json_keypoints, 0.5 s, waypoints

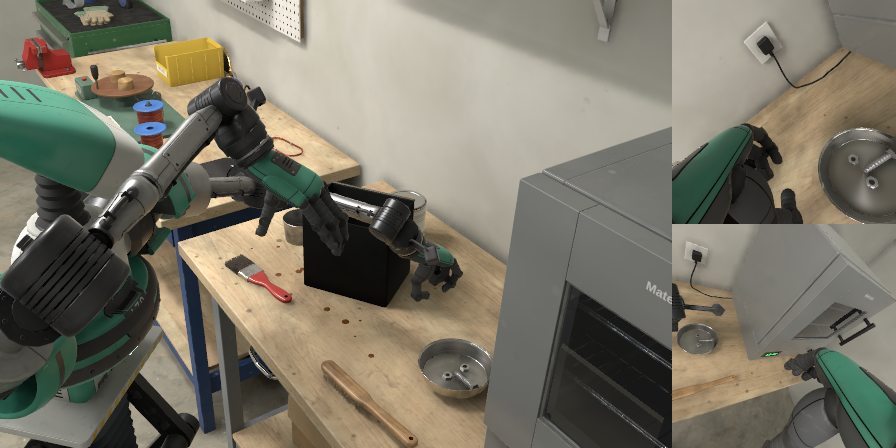R 361 48 457, 0 0 -100, 100 0 0, 96, tips 15 -12 123, 21 106 124, 4 106 125, -13 107 122, -28 104 102. L 543 353 151, 1 -2 -100, -72 -70 1, 19, tips 17 -23 106, 17 -71 107, 6 -43 74, -10 -40 66, -21 -39 59. Camera 610 -804 1014, -19 83 -52, 97 23 0
{"right": {"points": [361.3, 47.6, 576.6, 303.4, 47.5, 456.5, 419.4, 47.5, 456.6], "thumb": [14.9, -12.0, 123.1], "index": [21.1, 105.6, 124.2], "middle": [3.9, 106.3, 125.3], "ring": [-12.6, 106.7, 121.6], "little": [-28.2, 104.3, 102.2]}, "left": {"points": [541.4, 355.4, 270.9, 529.1, 339.0, 151.1, 556.8, 366.0, 150.8], "thumb": [16.8, -23.4, 106.3], "index": [17.0, -70.6, 107.4], "middle": [6.5, -43.4, 73.9], "ring": [-9.8, -40.4, 65.8], "little": [-21.5, -39.1, 59.5]}}

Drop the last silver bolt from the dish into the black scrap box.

{"right": {"points": [361.4, 47.3, 576.8, 303.4, 47.4, 456.8, 419.4, 47.4, 456.8]}, "left": {"points": [612.3, 274.3, 163.5, 603.2, 255.4, 43.8, 631.6, 282.5, 43.7], "thumb": [16.4, -23.2, 106.2], "index": [16.8, -70.8, 107.2], "middle": [6.5, -44.1, 73.3], "little": [-20.8, -39.2, 58.9]}}
